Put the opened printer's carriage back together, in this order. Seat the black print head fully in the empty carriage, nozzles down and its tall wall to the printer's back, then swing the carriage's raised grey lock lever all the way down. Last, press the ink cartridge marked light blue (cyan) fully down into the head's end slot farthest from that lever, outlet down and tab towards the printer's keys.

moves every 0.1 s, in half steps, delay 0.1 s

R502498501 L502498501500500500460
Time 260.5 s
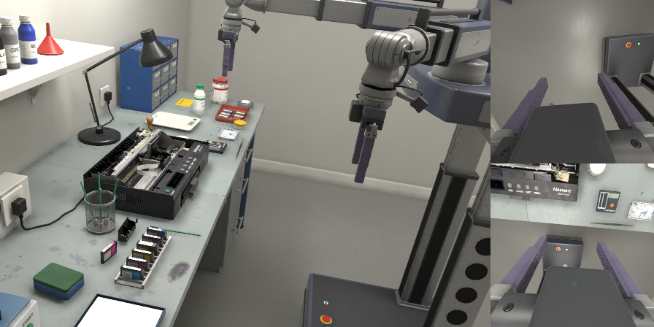C525 R500594628500600500518500598080e525531627 L572594450500600500518500598080e589531468

R505498504 L495498504499500502460
R511498508 L484498508500500503460
R524498518 L466498517501500508460
R538498525 L446496523503500512460
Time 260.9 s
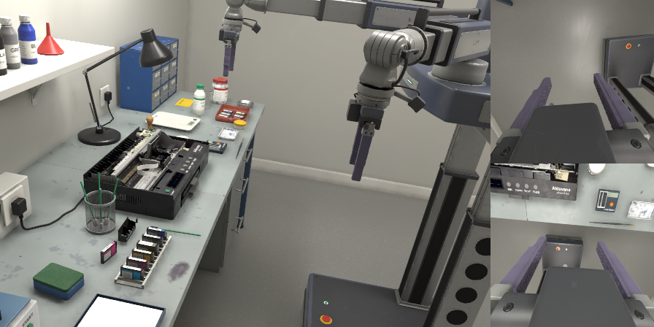C525 R501594628500600500518500598080e526531628 L570594451499600500518500598063e588531469

R555498537 L425496532503500517460
R566498545 L408494539502498521464
R573498550 L396490546502498524500
R575498549 L393488546504498525500
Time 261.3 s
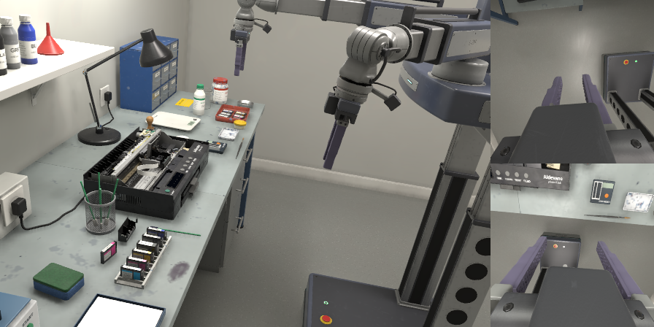C525 R514594636500600500518500598080e539531635 L552593458485599502517501599023e580531474

R579498552 L390486546506500526500
R577498551 L390484546506500526500
R577498551 L391482545504500525500
R577498551 L390480546504500525500
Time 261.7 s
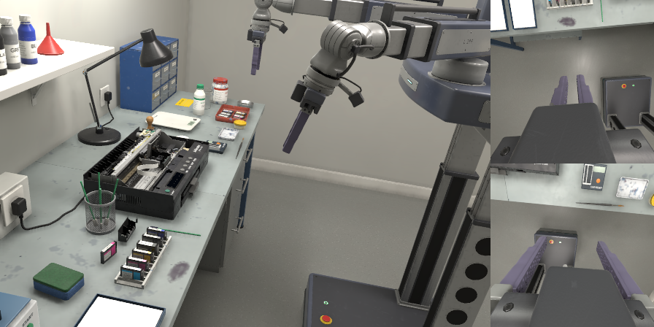C525 R527594645500600500518500598080e550531641 L533591466471596505517500599014e573531477

R577498551 L390478546504498525500
R577498551 L390474546504498525500
R577498551 L391472545504498525500
R577498551 L391470545504500525500
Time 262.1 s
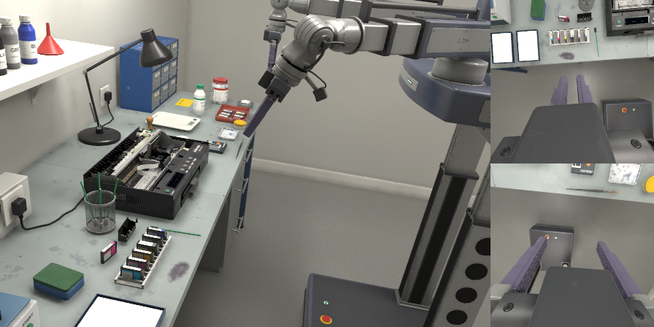C525 R544594656500600500518500598080e568531650 L509587476454589507515500599014e560531484

R577498551 L391468545504500525500
R577498551 L390466546504500525500
R577498551 L393464546504500525500
R577498551 L390462546503500527500
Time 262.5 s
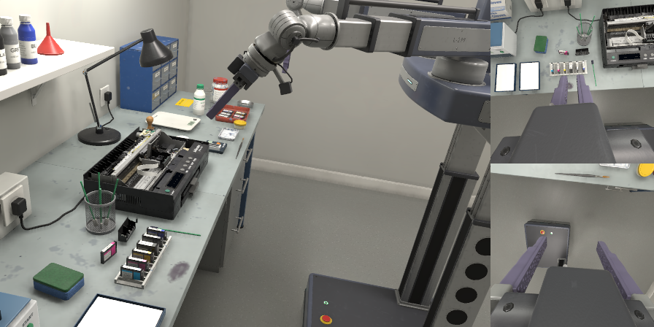C525 R557594664500600500518500598080e579531655 L490582483442581509515500599014e551531488

R577498551 L393462546504498525500
R575498549 L391460545504498525500
R575498549 L391458545504498525500
R575498549 L392456543503500527500
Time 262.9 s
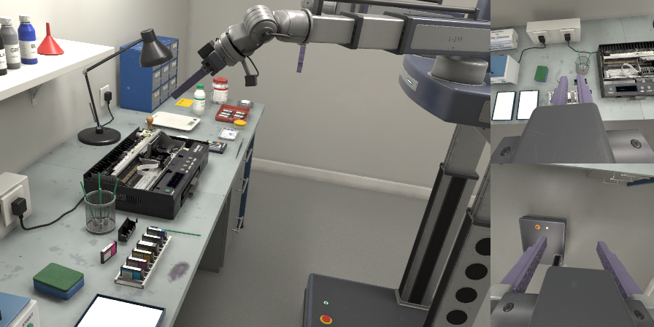C525 R572594674500600500518500598080e593531662 L469575492429570510514500599014e539531494

R570498546 L401458542502500524500
R561498539 L415464535503500520500
R545498530 L437472529504500515500
R532498521 L457478518502500511500
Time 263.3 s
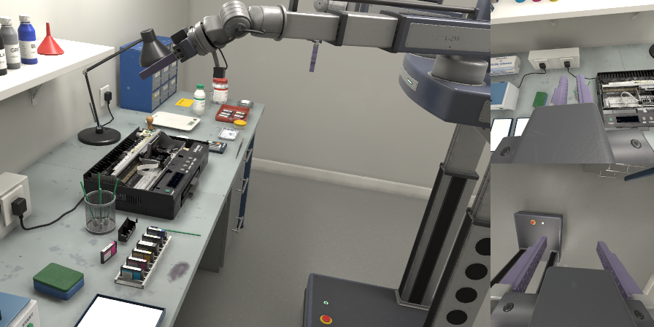C525 R585594683500600500518500598080e606531669 L449567500419558512514500599014e524531500

R518498513 L477486511
L490492503
hold
hold
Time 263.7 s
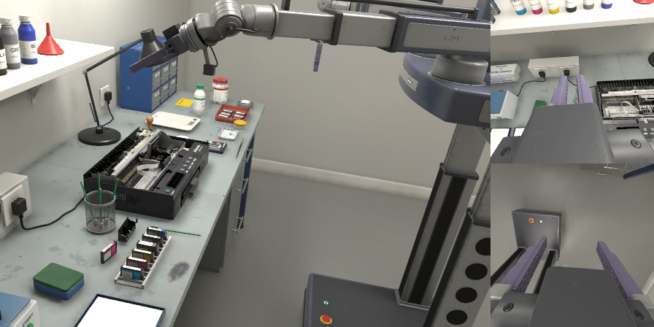C525 R588594684500600500518500598080e608531670 L446566502418555512514500599014e522531501

hold
hold
hold
L503496500500500500500
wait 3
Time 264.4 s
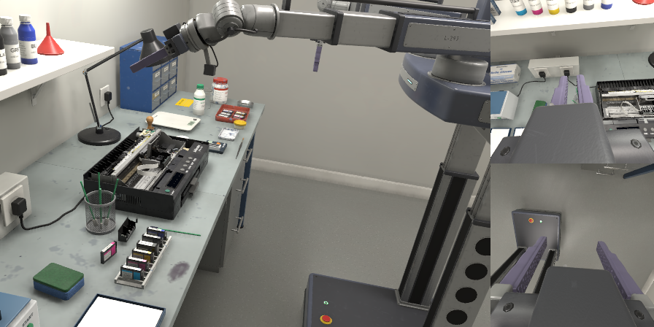C525 R588594684500600500518500598080e608531670 L446566502417555512514500599014e522531501

hold
R502502501 L500502500
R502508501e502510501 L500508500e500510500
R502518501e500518500 L502516501e502518501
R500526500e500526500 L502524501e502526501
R500532500e500534500 L502532501e502534501
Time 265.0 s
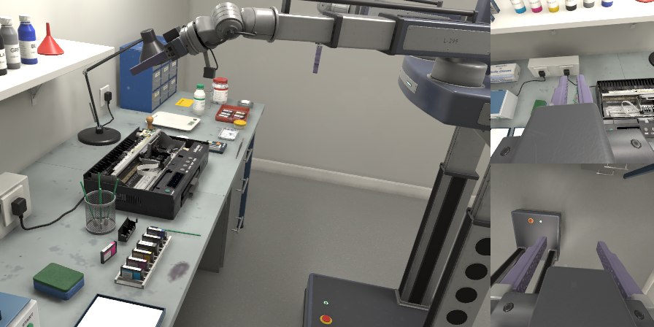C525 R588596684500600500518500598080e608533670 L447568502417555512514500599014e522533501

R500540500e500540500 L500538500e500540500
R500546500e500546500 L500544500e500546500
R500552500e500550500 L500552500e497550500
R500558500e500550500 L500558500e497550500
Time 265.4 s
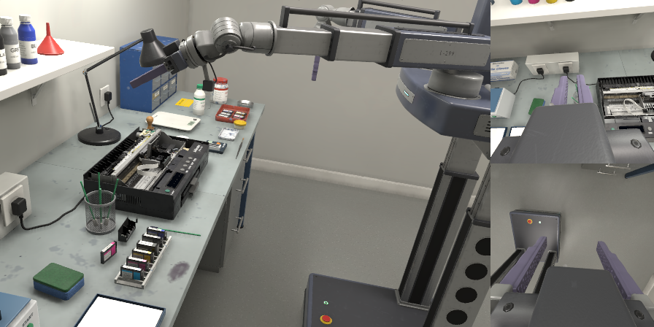C525 R588604684500600500518500598080e608540670 L446576502417555512514500599014e522540501

R502562501e500550500 L500560500e494550501
R503562500e500550500 L500558500e497550500
R503562500e500548500 L502554501e499548502
R500560500e500550500 L502552501e502550501
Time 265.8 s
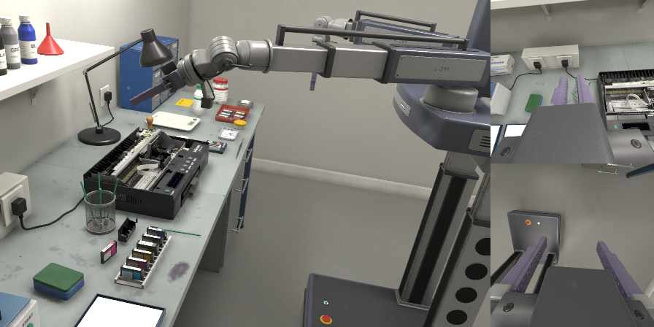C525 R588614684500600500518500598080e608550670 L446587502419557512514500599014e521550501

R500562500e499550502 L503552500e500550500
R500562500e500550500 L500554500e500550500
R500562500e500550500 L500554500e500550500
R500562500e500548500 L500552500e499548502
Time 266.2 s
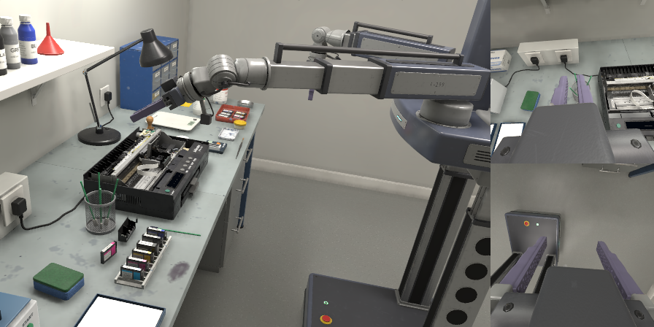C525 R588624684500600500518500598080e608560669 L446597502419557512514500599014e522560501

R500562500e500550500 L500552500e500550500
R502562501e500550500 L500554500e500550500
R502562501e500550500 L500554500e500550500
R502560501e500550500 L503552500e502550501
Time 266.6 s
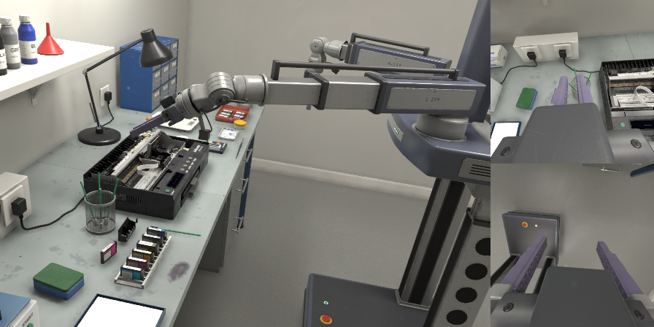C525 R588635684500600500518500598080e608573670 L446608502419557512514500599014e521573501

R500560500e500548500 L503552500e502548501
R500562500e500548500 L502552501e500548500
R500562500e500548500 L500554500e499548502
R500562500e500550500 L500554500e499550502
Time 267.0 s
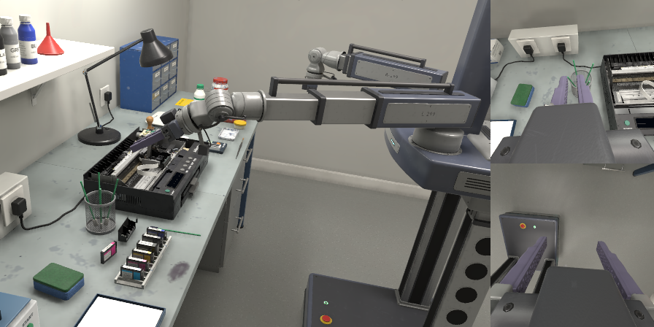C525 R588645684500600500518500598080e608583670 L447618502419557512514500599014e522583501

R500562500e500550500 L500554500e499550502
R500564500e500550500 L500554500e499550502
R502562501e500550500 L500554500e499550502
R502562501e500550500 L502554501e500550500
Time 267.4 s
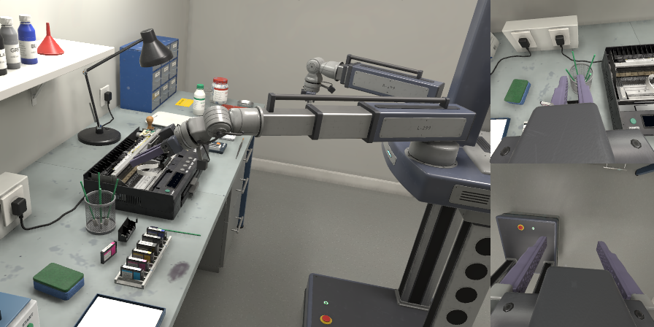C525 R588655684500600500518500598080e608593670 L446628502419557512514500599014e521593501

R502562501e500550500 L502552501e502550501
R500562500e500550500 L502554501e500550500
R500560500e500550500 L500552500e500550500
R500560500e500550500 L500552500e500550500
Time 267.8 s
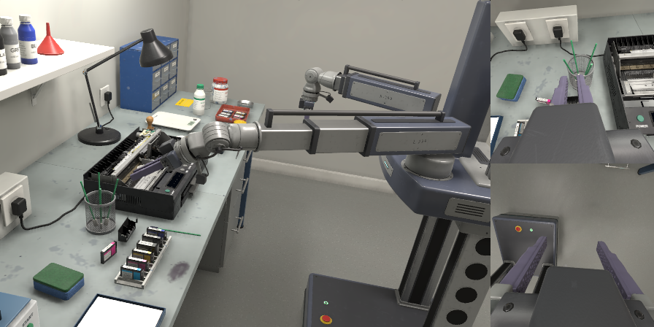C525 R588665684500600500518500598080e608603670 L447638502419557512514500599014e521603501

R500560500e500550500 L500550500e500550500
R500560500e500550500 L501552498e500550500
R500560500e500550500 L501554498e500550500
R500562500e500550500 L500554500e499550502
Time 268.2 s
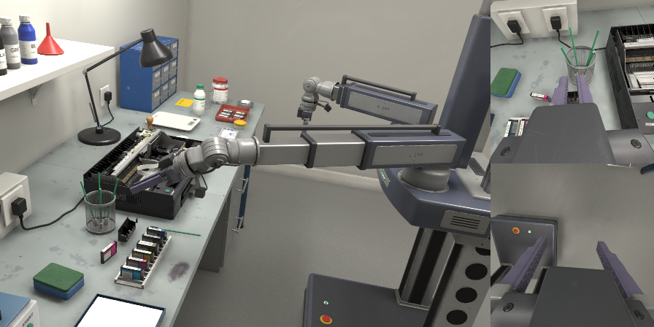C525 R588675684500600500518500598080e608613670 L447648501418557512514500599014e522613501

R500562500e500550500 L500554500e499550502
R503558500e500550500 L502550501e502550501
R503554500e500548500 L502546501e504548501
R502546501e500548500 L500538500e504548501
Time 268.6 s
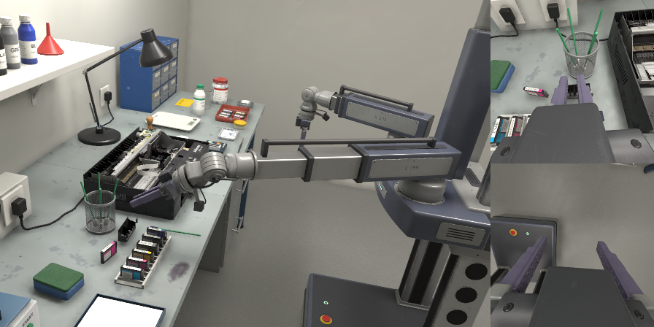C525 R588684684500600500518500598080e608620670 L447657502418556512514500599014e522620501

R500536500e499538502 L500530500e503538500
R500522500e500524500 L500520500e502524501
R500512500e500514500 L502512501e502514501
hold
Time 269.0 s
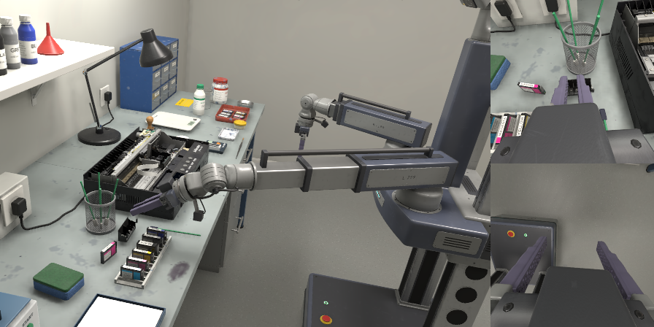C525 R588691684500600500518500598080e608628669 L446663502417555512514500599014e522628501

hold
hold
R500500500
R500508500e500510500 L500508500e500510500
R500524500e500524500 L500522500e500524500
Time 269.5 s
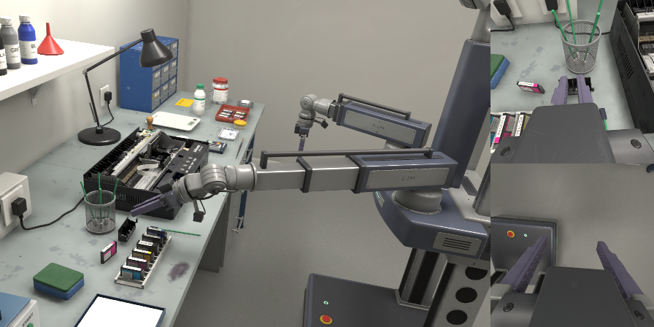C525 R588691684500600500518500598080e608628670 L447663502418555512514500599014e522628501

R500538500e500538500 L500536500e500538500
R500540500e500540500 L500538500e502540501
R500528500e500530500 L501526498e502530501
hold
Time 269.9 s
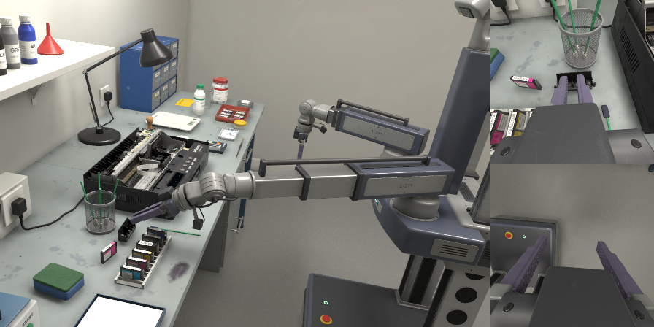C525 R588698684500600500518500598080e608634670 L446670502417555512514500599014e522634501

hold
hold
L496504502500500497500
L490510500499498494500
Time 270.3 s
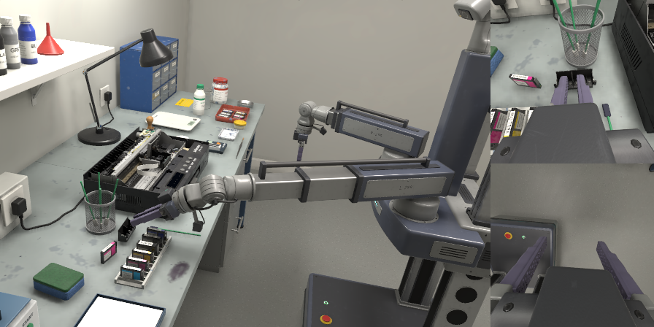C525 R588699684500600500518500598080e608636670 L446671502418556512514500599014e522636501

L483518503498498489500
L479522502499498487500
L480522503498500486500
L484518501498500489500
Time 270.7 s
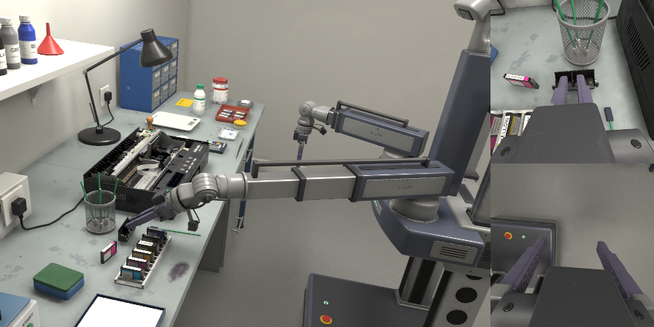C525 R588699684500600500518500598080e608636670 L443675502422562510513500599014e515636502

L490512503499500492500
L493508503
L497502500500500497500
hold
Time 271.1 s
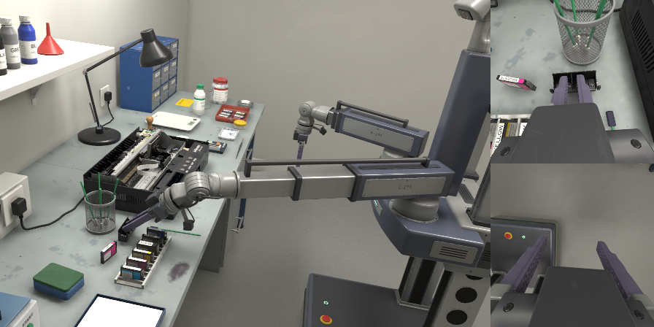C525 R588699684500600500518500598080e608636670 L441677502425565510513500599014e513636502

hold
L500498500500500500486
hold
hold
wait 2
